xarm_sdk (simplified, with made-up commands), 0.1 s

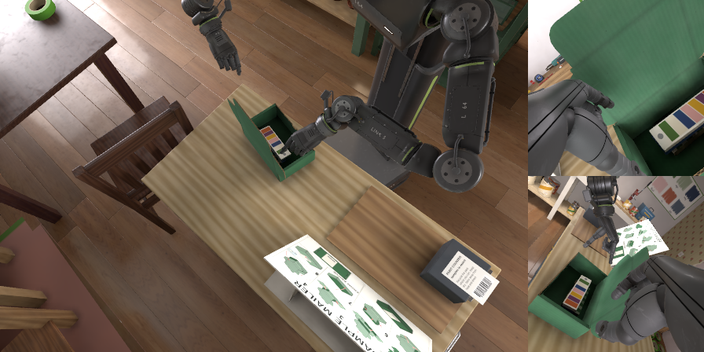R 463 -183 229, 1 24 -97, 5 97 24, 19, tips 13 18 104, 13 61 106, 5 36 62, -8 34 56, -18 33 50. L 439 89 125, 19 -19 -96, -97 10 -21, 60, tips 13 10 103, 13 -87 104, 5 -37 62, -8 -34 55, -18 -33 50. Base. Camera 699 498 1071, -13 -37 -92, -83 55 -11
right.set_servo_cartesian([463.3, -182.6, 228.8, 166.1, 0.2, 177.3])
right.set_gripper_position(196)
right.move_thumb(13.0, 17.5, 104.4)
right.move_index(12.6, 60.9, 105.6)
right.move_middle(5.4, 36.5, 62.1)
right.move_ring(-8.0, 33.8, 55.8)
right.move_little(-17.9, 32.8, 50.0)
left.set_servo_cartesian([438.5, 89.1, 125.0, -167.6, -9.5, -97.9])
left.set_gripper_position(632)
left.move_thumb(12.7, 10.5, 103.3)
left.move_index(13.4, -87.5, 104.4)
left.move_middle(5.1, -36.6, 62.5)
left.move_ring(-8.3, -34.1, 55.3)
left.move_little(-18.2, -33.0, 50.0)
base.move(0.0, 0.0, 0.0)

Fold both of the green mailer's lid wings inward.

right.set_servo_cartesian([467.2, -182.8, 226.9, 166.1, 0.0, 177.3])
right.move_thumb(13.2, 17.6, 104.4)
right.move_index(12.7, 61.1, 105.0)
right.move_ring(-8.0, 33.9, 55.9)
right.move_little(-17.4, 32.9, 49.4)
left.set_servo_cartesian([442.1, 88.9, 123.3, -167.7, -9.5, -97.9])
left.set_gripper_position(628)
left.move_thumb(12.7, 10.2, 103.2)
left.move_index(14.0, -88.6, 104.2)
left.move_middle(5.1, -36.6, 62.4)
left.move_ring(-8.3, -34.1, 55.4)
left.move_little(-17.8, -32.9, 49.4)
